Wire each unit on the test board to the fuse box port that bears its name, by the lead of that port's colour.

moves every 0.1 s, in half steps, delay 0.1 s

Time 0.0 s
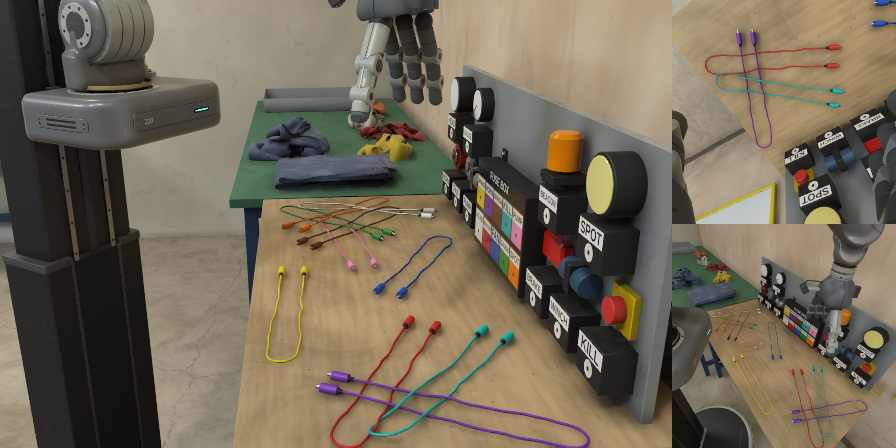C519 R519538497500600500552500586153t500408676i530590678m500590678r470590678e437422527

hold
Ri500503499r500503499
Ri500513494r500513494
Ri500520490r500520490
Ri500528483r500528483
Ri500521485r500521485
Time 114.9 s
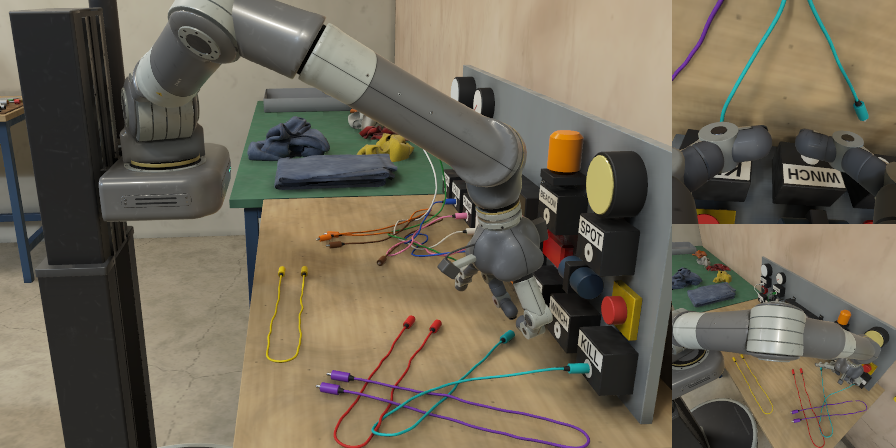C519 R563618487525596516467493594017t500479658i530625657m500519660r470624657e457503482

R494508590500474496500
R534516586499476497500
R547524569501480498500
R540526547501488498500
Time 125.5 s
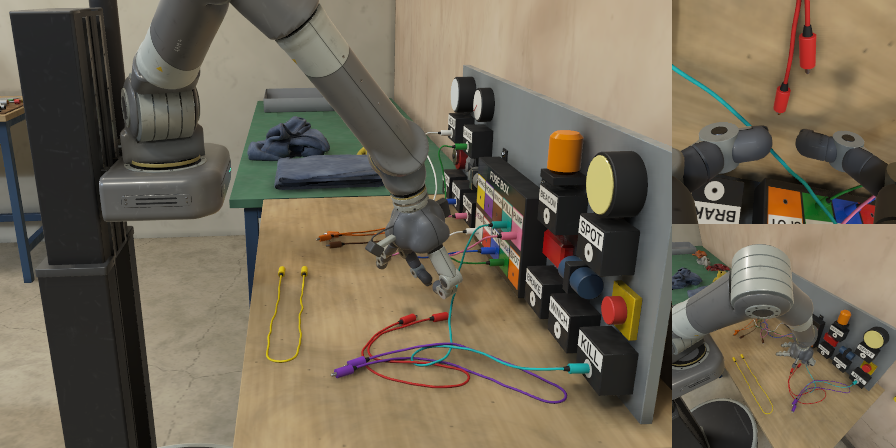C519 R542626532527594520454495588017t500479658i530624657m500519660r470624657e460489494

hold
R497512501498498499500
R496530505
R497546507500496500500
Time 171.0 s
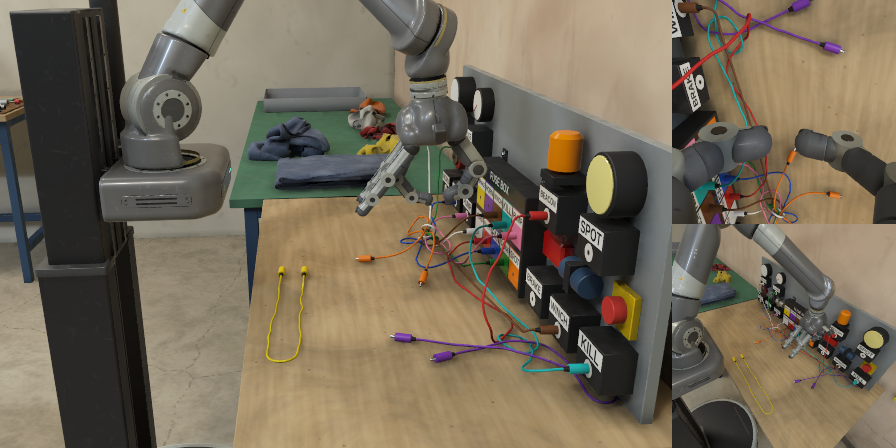C519 R541585526511599504401511493017t500479658i530625657m500518660r470623658e469466580

R488516549500438506500
R488516549498438506500
R490516550499436504500
R488516549499438504500
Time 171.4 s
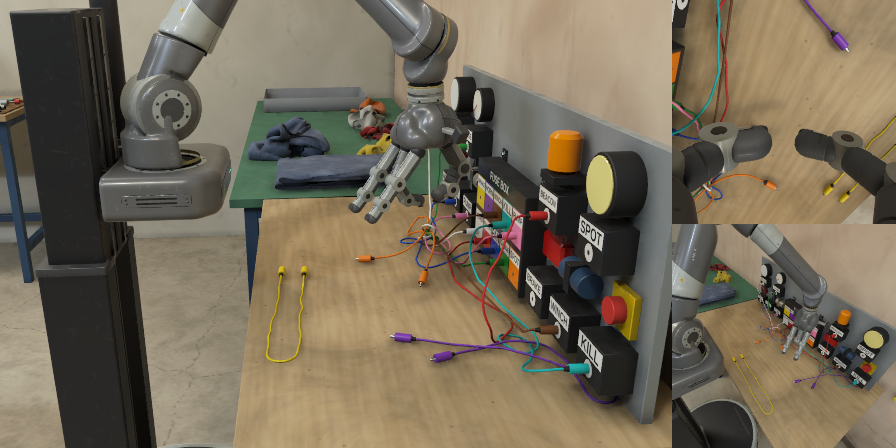C519 R538589537504600506416507447017t500479658i530625657m500518660r470623658e466465578

R486518548499438504500
R485520550499438504500
R485520550497438503500
R485522550497438503500
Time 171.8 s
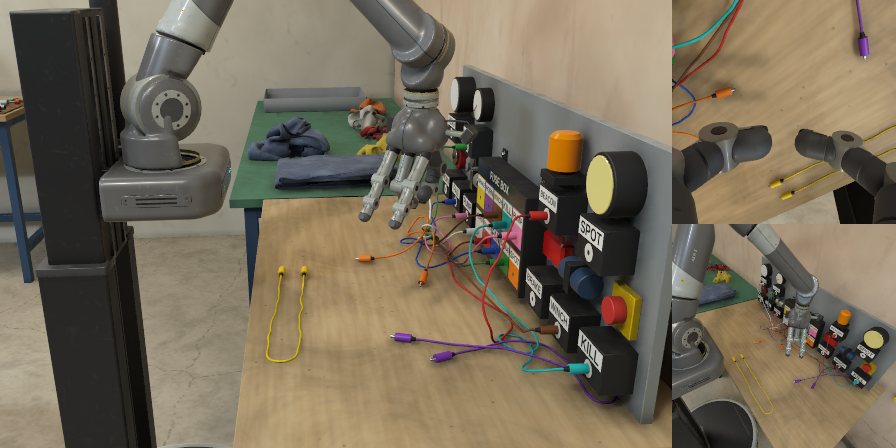C519 R535593548499600505450504413017t500479658i530625657m500518660r470623658e465464578

R484524549499438504500
R482524549498440506500
R482524549496440509500
R484526549497440514500
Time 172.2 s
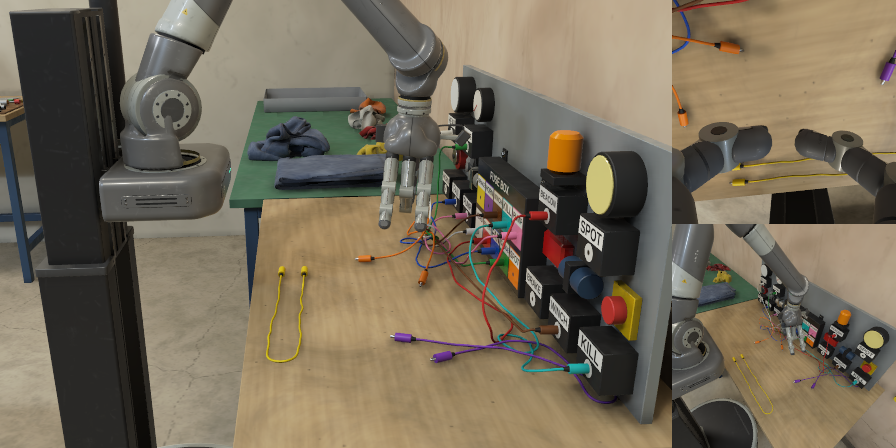C519 R531598559493600501495500400017t500479658i530625657m500518660r470623658e465464580

R490528550496442518500
R499530549492442516500
R513532550491442514500
R529534547491444512500
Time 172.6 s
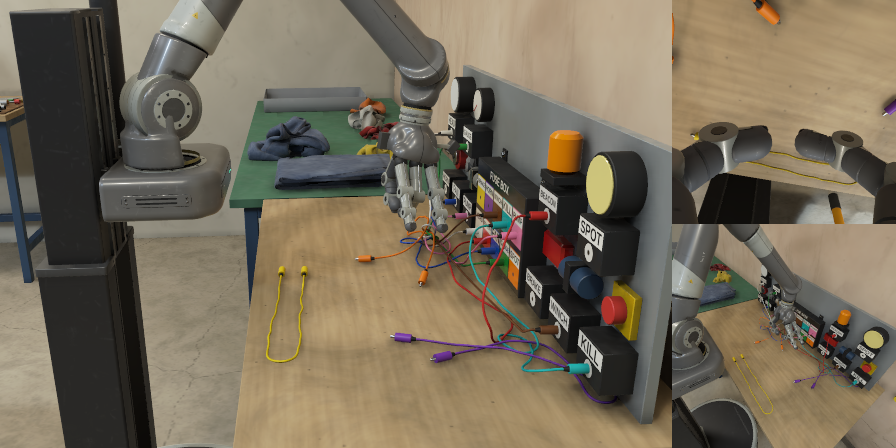C519 R531605569483598489540497408017t500479658i530625657m500518660r470623658e471470587

R541538545493450508500
R547540541494456504500
R545540534496466500500
R542538524499480497500
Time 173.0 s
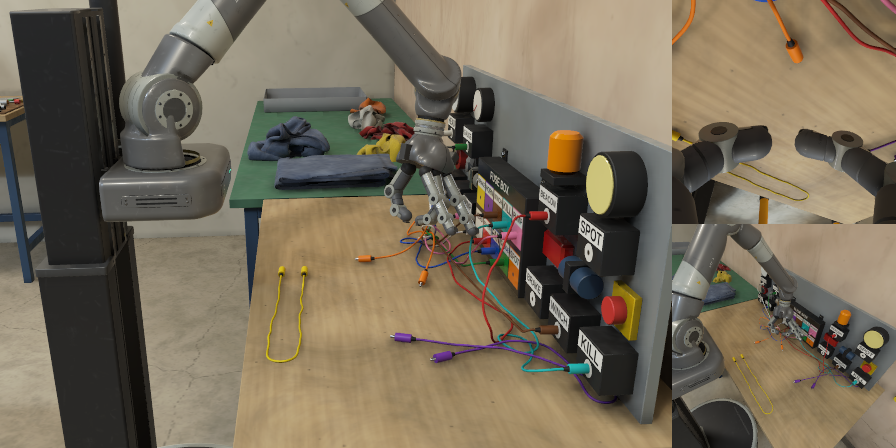C519 R540613578484596479568495427017t500479658i530625657m500518660r470623658e479479595

R537532514501492498500
R528524506
R514512503
hold
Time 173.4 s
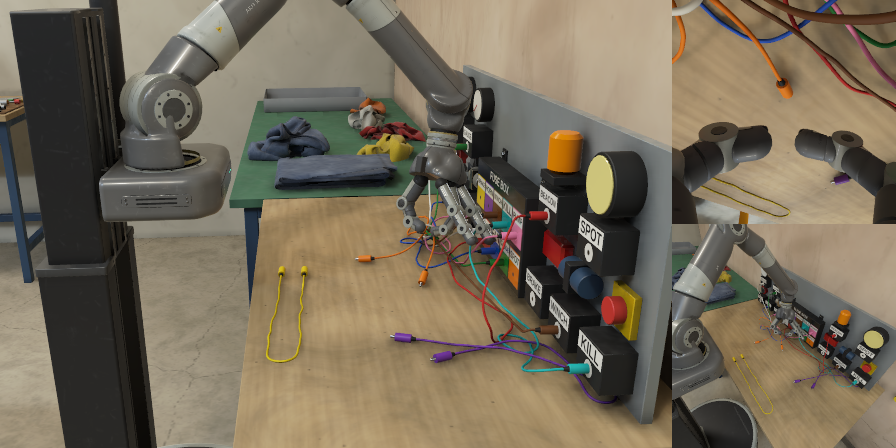C519 R546619580485596478571495429017t500479658i530625657m500518660r470623658e484485597

R500498500
hold
hold
hold
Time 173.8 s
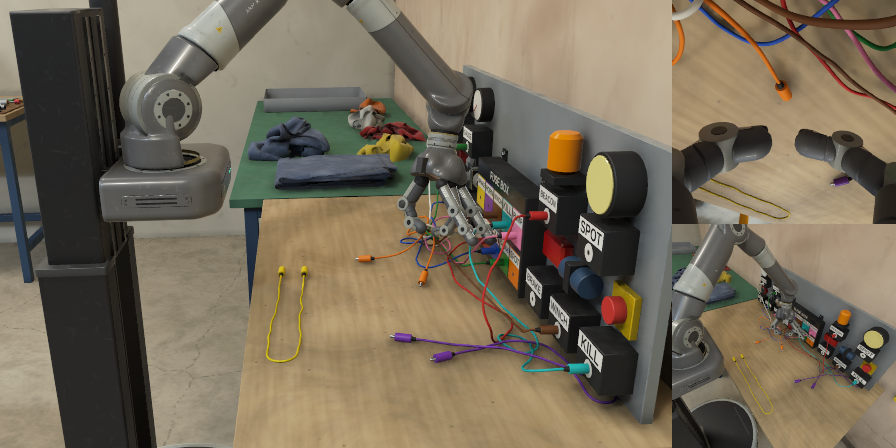C519 R546619580485597479571495429017t500479658i530625657m500518660r470623658e484484597

R498510499509498493500
R498522499519496484500
R499532497526494476500
R498542499530492473500
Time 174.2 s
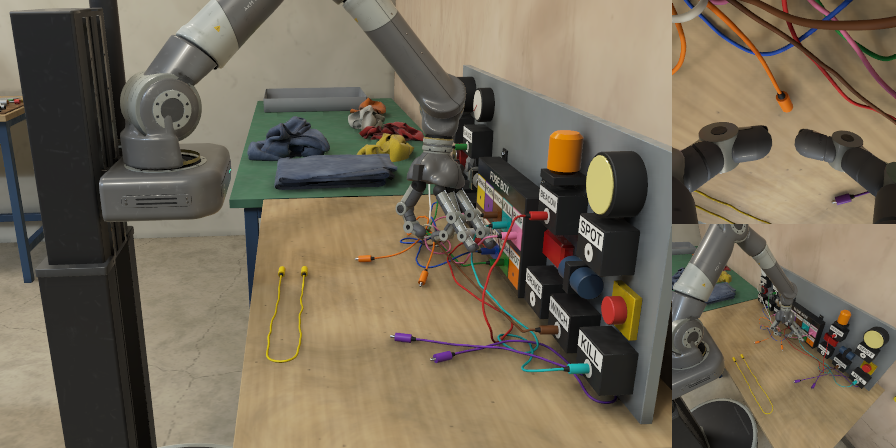C519 R546623581496599490572496431017t500479658i530625657m500518660r470623658e483481591

R496550499529494475500
R499554497525496479500
R499552497516498487500e532514444
R498546499508498495500i500498501e531522469
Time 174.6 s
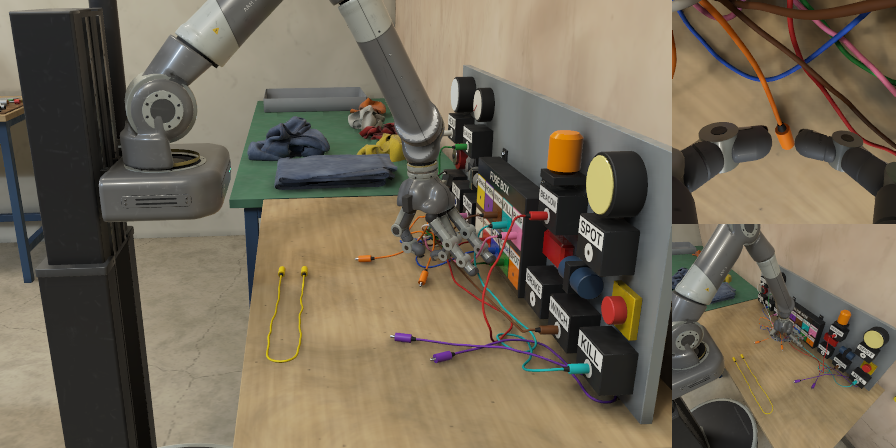C519 R546634581511599506574496433017t500479658i530626656m500518660r470623658e488480576

R499536502
R500524500503500499500
R498512499i500498501
hold
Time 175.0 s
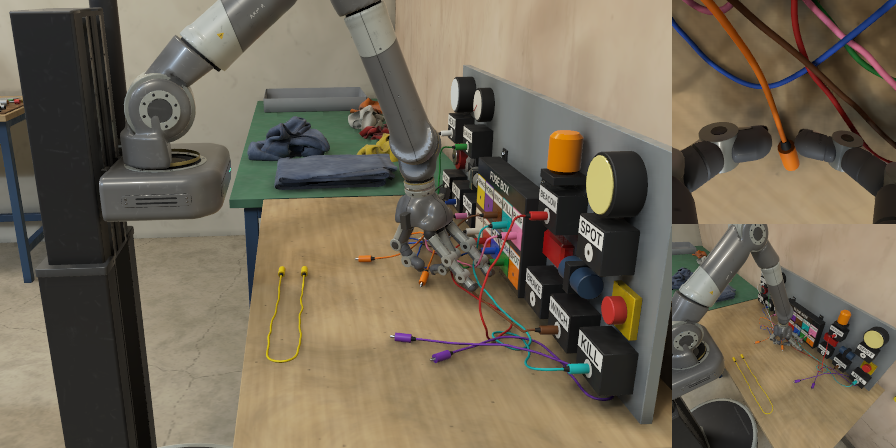C519 R546639581513599508574496433017t500479658i530625656m500518660r470623658e492483574

R500502500i500498502
Ri500497503
hold
R502496501i500498503
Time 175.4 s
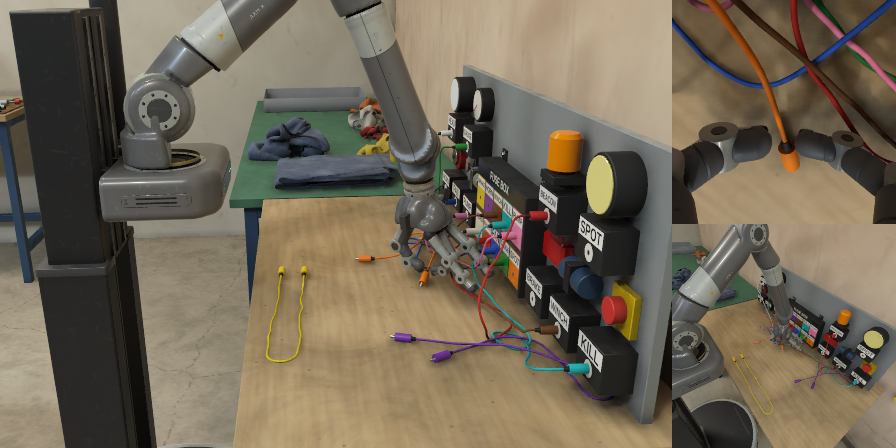C519 R546640581513599508574496433017t500479658i530624657m500518660r470623658e492483574

R506490502
hold
hold
hold
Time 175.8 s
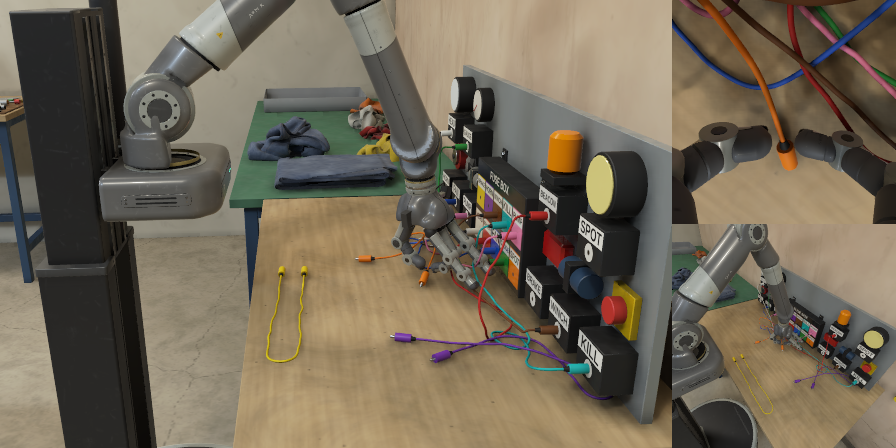C519 R547638581513599508574496433017t500479658i530624658m500518660r470623658e491483574

R499506497i500499501
R498512495
R498510495i500499500
hold
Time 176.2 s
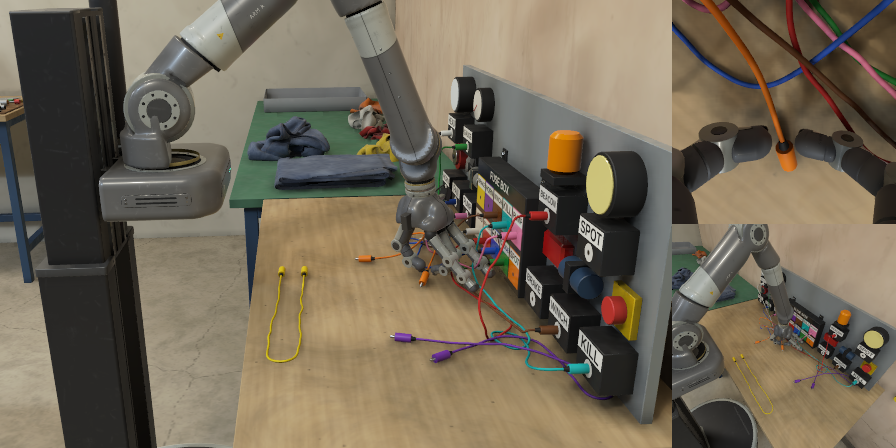C519 R547640580513599508574496433017t500479658i530624657m500518660r470623658e492484573

hold
Ri500501498
hold
Rt500504500i500504496m500496500r500501499
Rt500505500m500495500
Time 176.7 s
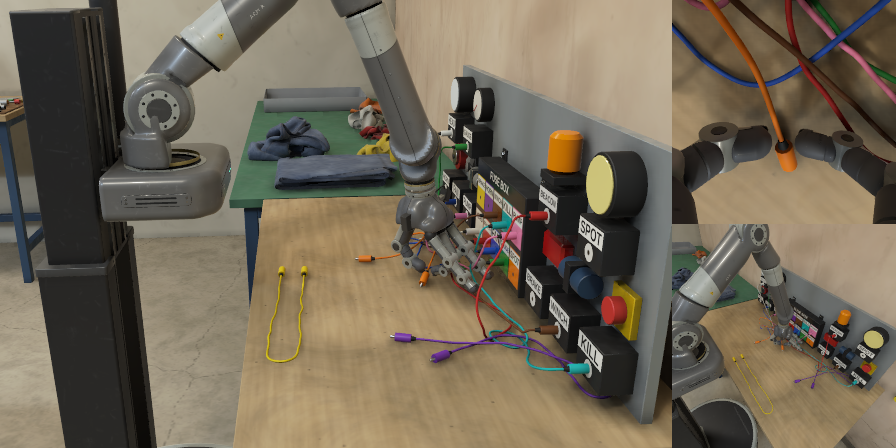C519 R547640580513599508574496433016t500479658i530620661m500518660r470623658e492483573

Rt500505500m500495500
Rt500504500m500495500r500502498
Rt500504500m500495500
Rt500504500m500495500
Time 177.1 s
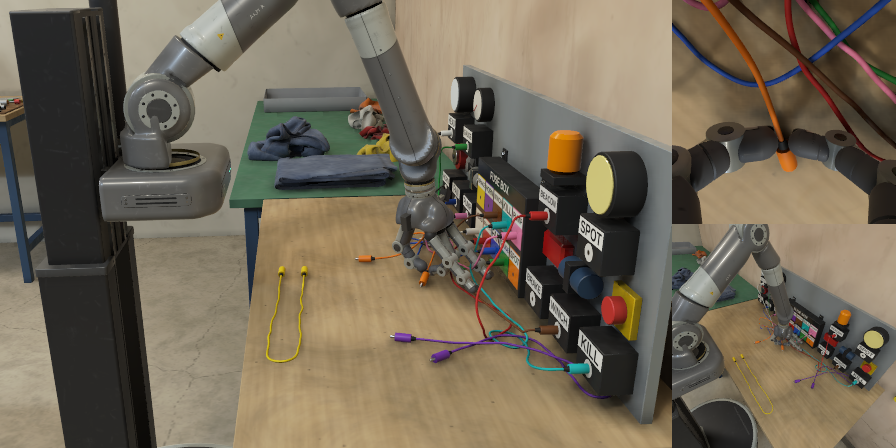C519 R547640580513599508574496433005t500484658i530621660m500512660r470622659e492483573

Rt500504500m500495500
Rt500505500m500500499
Rt500502498m500496497r500502498
Rt500505496i500501499m500491495r500499501
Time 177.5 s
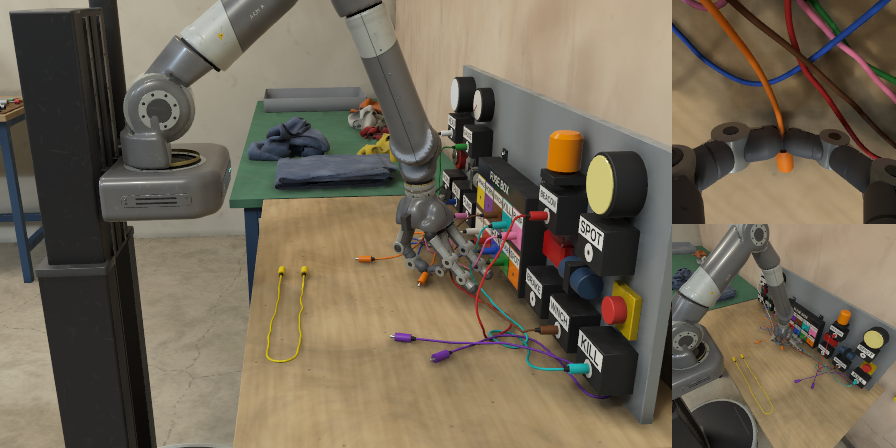C519 R547640580513599508574496433000t500487659i530621660m500511661r470622659e492483573

Rt500503497i500499501m500491496r500498502
R498494499i500498502r500497503
R498486499t500504497i500497502m500491495r500496503
R500476500t500505497i500497502m500491495r500496503
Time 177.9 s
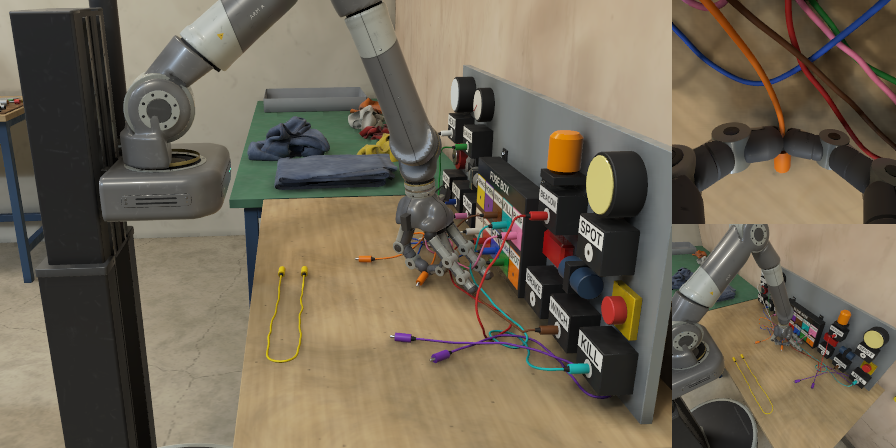C519 R547639580513599508574496433000t500487658i530619662m500509660r470620661e492483573

R502470501t500506497i500498502m500490495
R500478500t500506496i500494504m500489494r500500499
hold
Rt500507496m500488493r500501499
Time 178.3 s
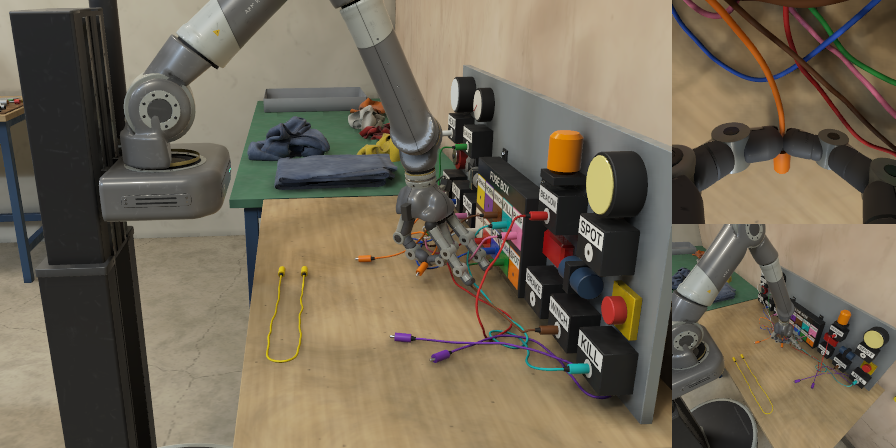C519 R547634580513599509574496433000t500487658i530613666m500509660r470611668e488480574

Rt500508496i500494504
Rt500508495i500493504m500487492r500503498
hold
Rt500509495i500494503m500485491r500502499
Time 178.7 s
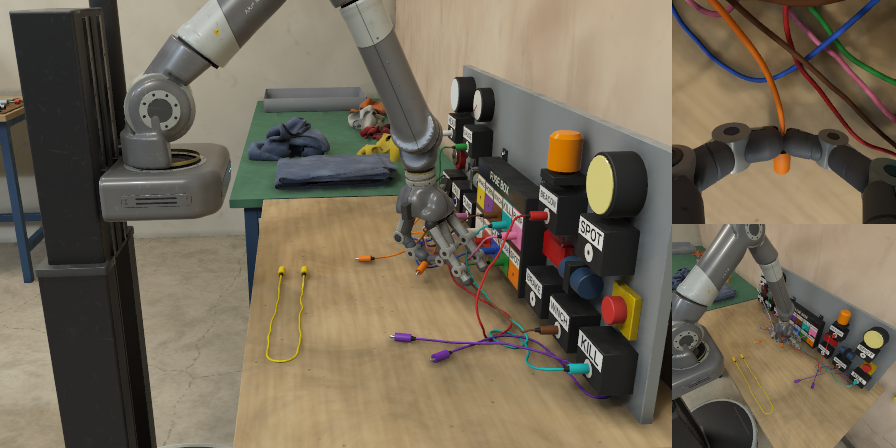C519 R547634580512599508574496433000t500487658i530606670m500509660r470610669e488480574

Rt500507496i500495503m500489493
Rt500504498i500499501m500493496r500501499
R496488500t500503498i500504498m500494497r500504497
R488468498i500507496r500505496
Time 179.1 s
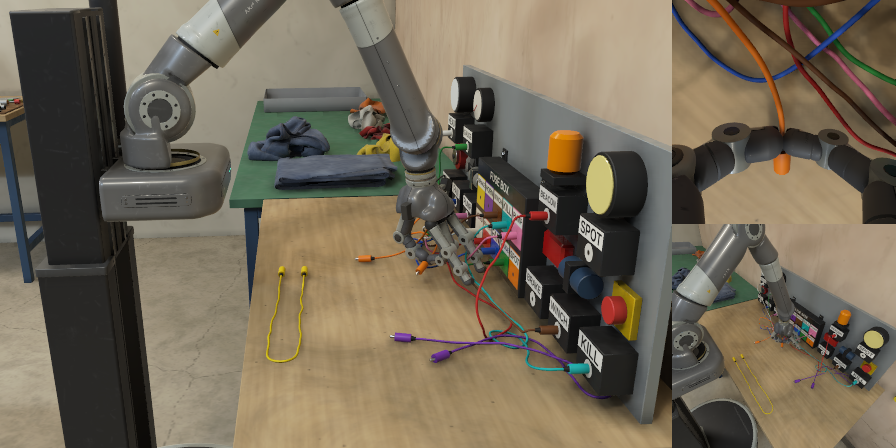C519 R547634580512599508574496433000t500487658i530604672m500509661r470611668e488479574

R479450494497490501500t500504498i500507495r500503498
R474438490495472502500i500505497m500493496
R470436484492458505500
R467438481490450505500m500494497r500501499
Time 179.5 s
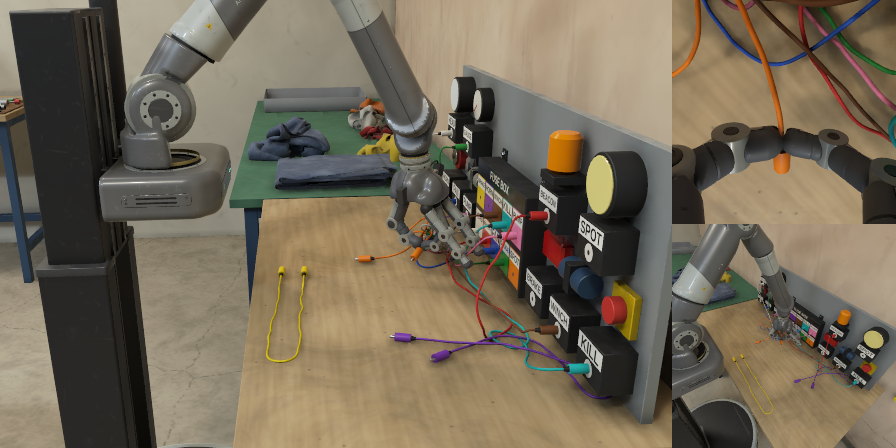C519 R542622579511599508583495444000t500487658i530611667m500509661r470616665e478471573

R465442480490446505500
R465448480488444504500i500501499r500503498
R465464478489440502500
R464484478487438500500
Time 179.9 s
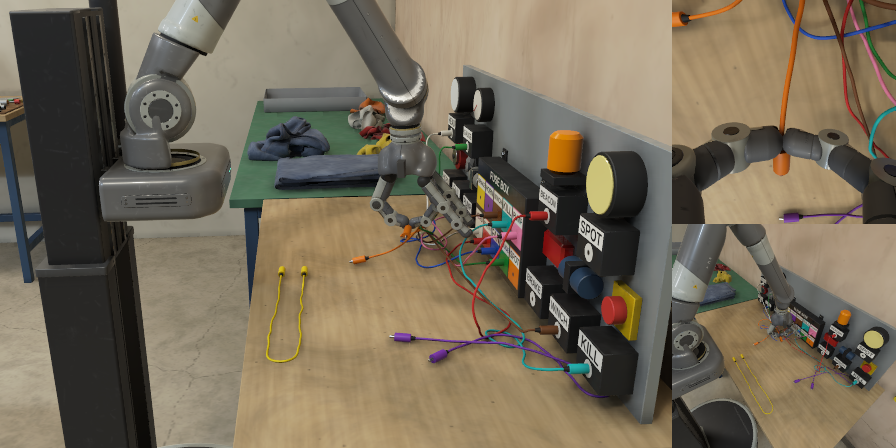C519 R534610574506600503598494483000t500487658i530612667m500509661r470616665e467463569

R467502475487438500500
R468514477488438498500i500501499r500501499
R479522477489438496500
R492526476489438496500
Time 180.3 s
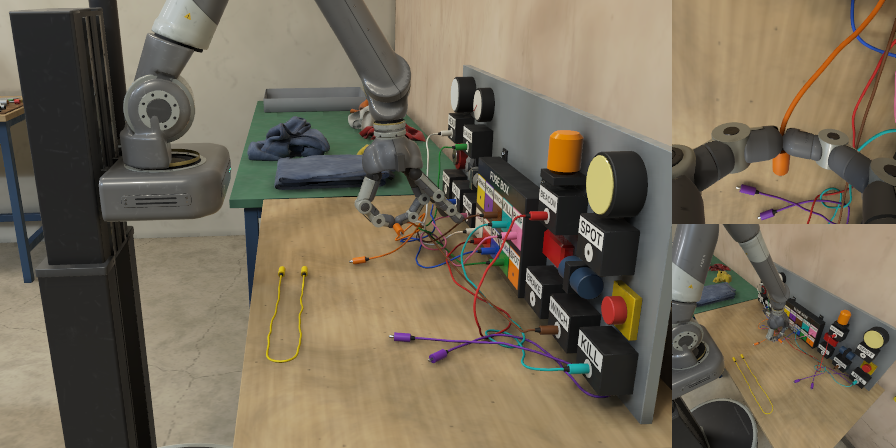C519 R527611569508600498596493526000t500487658i530613666m500509661r470618663e464462567

R508528478491438495500m500493496r500498501
R523530479492438493500i500499501r500497502
R532532478495438492500t500505497i500498502m500492495r500495503
R537532480495440492500i500496503m500491495r500494504
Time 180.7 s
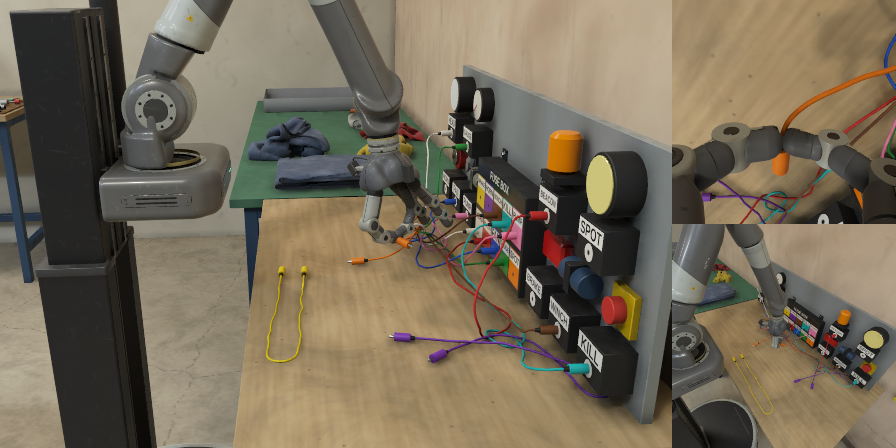C519 R530618564515599496568493573000t500487658i530613666m500509661r470616664e470465562

R544532480495442490500t500506496i500496503m500490494r500494504
R548532482498442489500i500496502r500495504
R549534482499444487500t500507496i500497502m500489494r500495503
R554534482499446485500i500496502m500488493r500496503
